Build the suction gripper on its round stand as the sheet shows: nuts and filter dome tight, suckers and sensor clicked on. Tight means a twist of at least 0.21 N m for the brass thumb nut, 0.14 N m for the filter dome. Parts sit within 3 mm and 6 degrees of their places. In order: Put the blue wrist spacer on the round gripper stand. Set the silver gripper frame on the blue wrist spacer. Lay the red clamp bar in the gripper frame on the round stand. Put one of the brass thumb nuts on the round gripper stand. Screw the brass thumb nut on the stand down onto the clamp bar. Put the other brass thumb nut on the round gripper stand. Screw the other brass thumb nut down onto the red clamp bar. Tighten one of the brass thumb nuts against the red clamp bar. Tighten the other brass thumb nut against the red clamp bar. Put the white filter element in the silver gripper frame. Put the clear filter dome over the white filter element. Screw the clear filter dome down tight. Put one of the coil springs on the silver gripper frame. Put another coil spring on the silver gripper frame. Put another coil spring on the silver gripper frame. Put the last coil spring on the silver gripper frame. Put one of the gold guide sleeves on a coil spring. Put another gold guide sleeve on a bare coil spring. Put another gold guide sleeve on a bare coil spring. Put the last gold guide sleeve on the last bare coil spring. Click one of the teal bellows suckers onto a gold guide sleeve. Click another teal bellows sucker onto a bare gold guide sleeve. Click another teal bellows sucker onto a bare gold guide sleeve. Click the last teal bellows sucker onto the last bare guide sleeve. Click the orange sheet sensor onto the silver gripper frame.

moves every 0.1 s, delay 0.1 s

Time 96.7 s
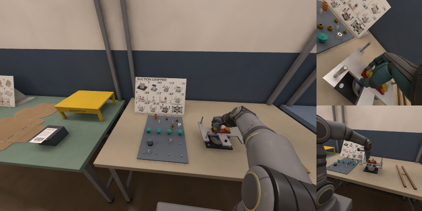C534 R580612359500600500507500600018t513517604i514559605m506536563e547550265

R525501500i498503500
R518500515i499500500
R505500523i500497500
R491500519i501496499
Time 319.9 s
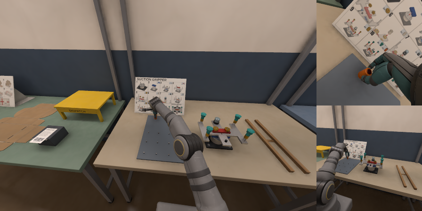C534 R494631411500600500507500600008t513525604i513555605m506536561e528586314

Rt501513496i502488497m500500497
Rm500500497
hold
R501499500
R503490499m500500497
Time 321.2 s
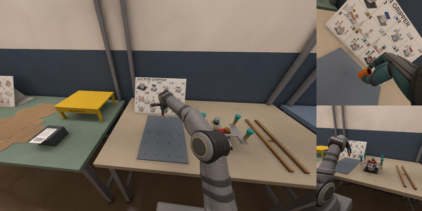C534 R507616402500600500507500600008t513526604i513555605m506537553e540567301

R559464458
R560466458
R561468458
R561470457500500500500
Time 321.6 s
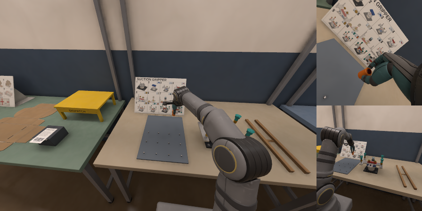C534 R527603388500600500507500600008t513526604i513555605m506537553e547556285

R562471457t502512497m500501499
R562473456
R563475456
R564478456
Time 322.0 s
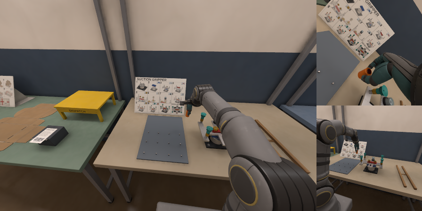C534 R546594375500600501507499600008t513526604i513555605m506538553e546551270

R564481456
R565487456
R565493455
R564503455
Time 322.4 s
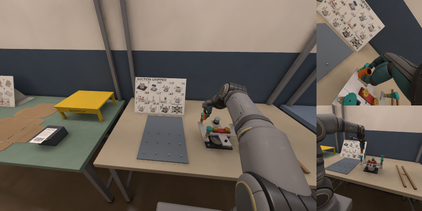C534 R566588362500600501507499600008t513526604i513555605m506538552e542550261

R561514457
R551532464
R539545473
R525548483
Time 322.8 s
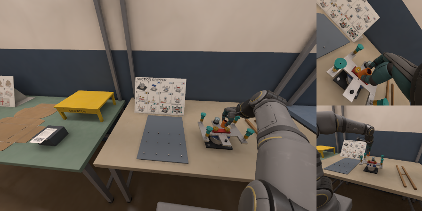C534 R585591348500600501507499600008t513526604i513555605m506538552e542550258

R514542491
R506527496
R502515499
hold
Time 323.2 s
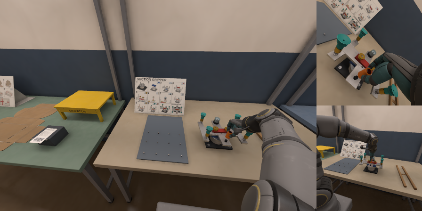C534 R591604344500600500507500600008t513526604i513555605m506538552e543550258

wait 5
R500500501
hold
hold
R500501501
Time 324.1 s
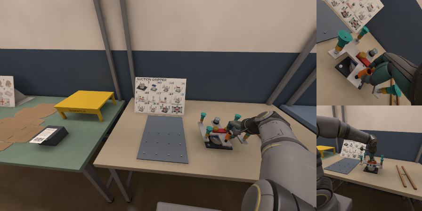C534 R591606344500600500507500600008t513526604i513555605m506538552e543550258

R500503500
R499505499
R499507498
R500508499
R500508499
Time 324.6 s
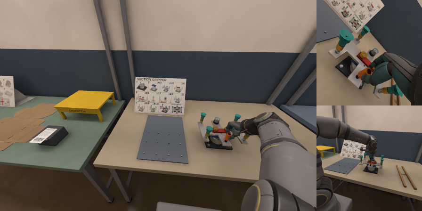C534 R591607344500600500507500600008t513526604i513555605m506538552e543550258

R500508500
R500508500
R500507501
hold
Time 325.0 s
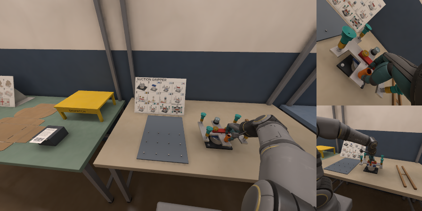C534 R591610343500600500507500600008t513526604i513555605m506538552e543550258

hold
hold
hold
R501501500t502520493i503480493m500499501
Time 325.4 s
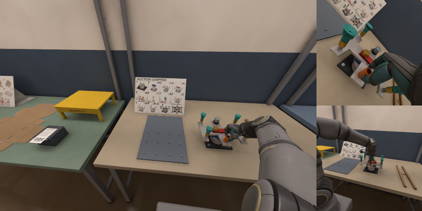C534 R591611344500600500507500600008t513526604i513555605m506538552e543550258

R501503500t504531485i505470485
R501505500t504534483i506468482
R500507501i507467482
R500508501m500500499
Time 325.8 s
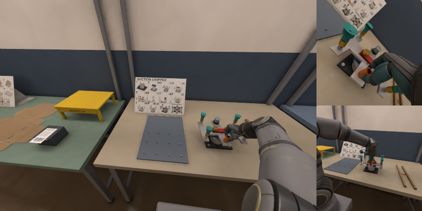C534 R591611344500600500507500600007t513526604i513554605m506537553e543550258

R500509501t505534482
R501511501i507468482
R500512501
R500513501
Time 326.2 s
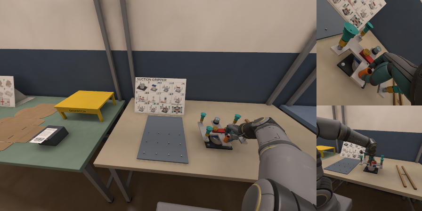C533 R591612344500600501507499600006t513527604i513554605m506537552e543550259

R501500502
R501500501
hold
hold
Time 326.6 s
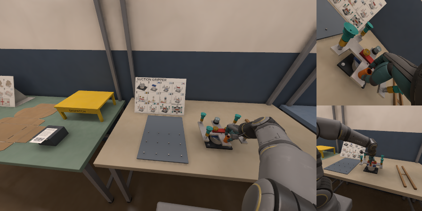C533 R591612344500600500507500600007t514526604i513553605m506537552e543550259

hold
hold
R500500501
R500498501
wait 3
Rt503528488i505475489
Rt501510497i502491497
Rt500499500i500501500
Rt500499500i500501500
Rt500499500i500502500
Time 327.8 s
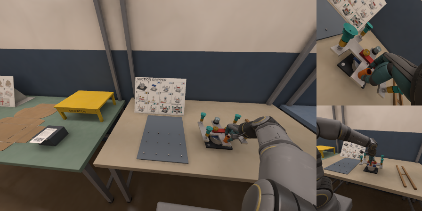C534 R591611344500600500507500600009t513525604i513554605m506537552e543550258

R500500500t500499500i500502500
Rt500494500i500506500m500500502
Rt500492499i500506500m500499505
Rt500494500i500504500m500500506
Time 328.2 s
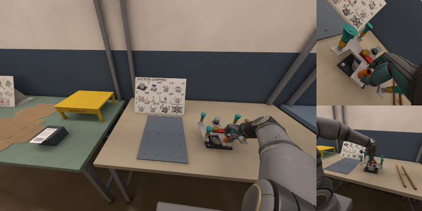C534 R591611344500600500507500600015t513521605i513559605m506537553e543550258

Rt500498500i500501500m500500505
Rm500500505
R501498501
R501487501m500500503
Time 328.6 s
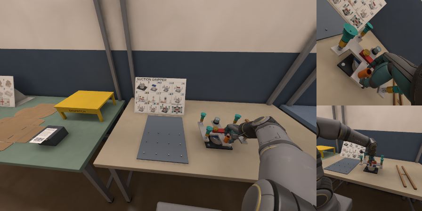C534 R591611343500600500507500600020t513517604i513561605m506537559e543550258

R501474501
R500463500
R500456500
R500455497
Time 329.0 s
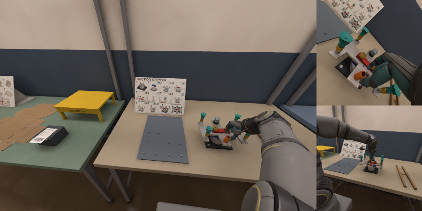C534 R591604344500600500507500600019t513517604i513561605m506537562e542550258

R500455491
R498462475
R497468460
R496477453
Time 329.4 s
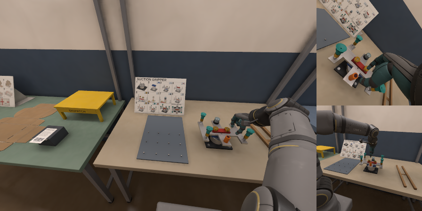C534 R590591340500600500507500600019t513517604i513561605m506537562e541550256

R496484456499499500500
R498491470
R499496484
R500498494500500500500
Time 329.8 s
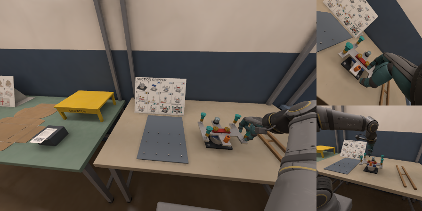C534 R589585327500600500507500600019t513517604i513561605m506537562e534551249

hold
hold
hold
hold
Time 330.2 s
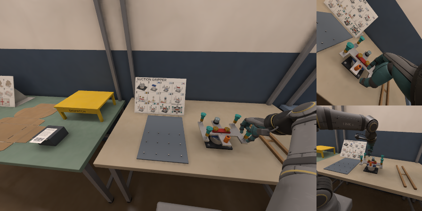C534 R589585326500600500507500600019t513517604i513561605m506537562e533551248

hold
hold
hold
hold
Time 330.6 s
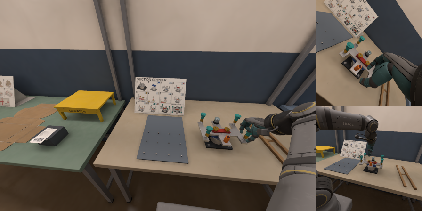C534 R589585326500600500507500600019t513517604i513561605m506537562e533551248

hold
hold
hold
hold
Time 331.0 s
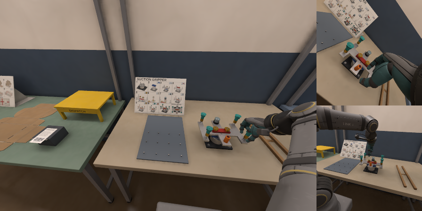C534 R589585326500600500507500600019t513517604i513561605m506537562e533551248

done
